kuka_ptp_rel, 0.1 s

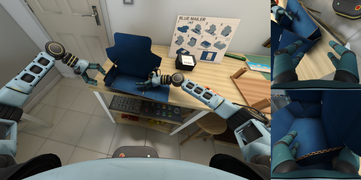R joints 45 46 -59 95 116 -33 28, 541 -37 829, 32 89 -33, 94 -34 1, 95, tips 19 -56 131, 19 56 131, -19 57 131, -19 -56 131. L joints 56 55 -45 87 107 -86 -40, 513 217 880, 1 -65 -76, -41 69 -60, 67, tips 18 41 131, 19 -42 131, -19 -42 131, -19 42 131. Torso joints 575. Base. Head 0 53. Camera 124 0 1267, 60 0 -80, 0 -100 0

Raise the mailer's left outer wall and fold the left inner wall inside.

R: GRIP(94.5)
L: PTP_REL {A1 -2.79, A2 2.41, A3 1.08, A4 3.13, A5 0.88, A6 4.26, A7 2.64}
L: GRIP(67.9)
